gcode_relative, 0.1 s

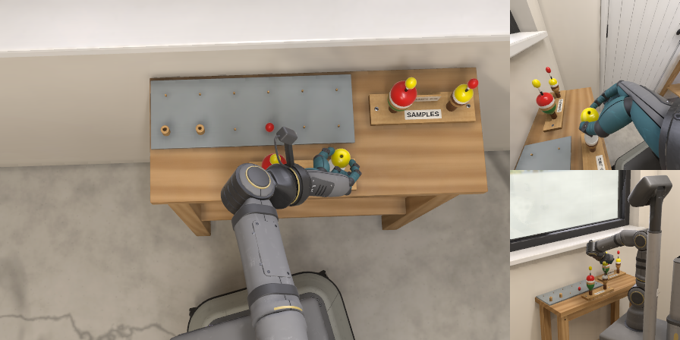R 378 -192 176, 52 -47 -71, -71 -70 -5, 18, tips 13 16 104, 13 56 105, 6 37 55. Camera 187 6 1318, 18 -5 -98, -27 -96 -1

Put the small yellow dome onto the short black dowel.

G91 G1 X0.1 Y-0.4 Z-2.4 A0.0 B0.0 C0.0 S2.8
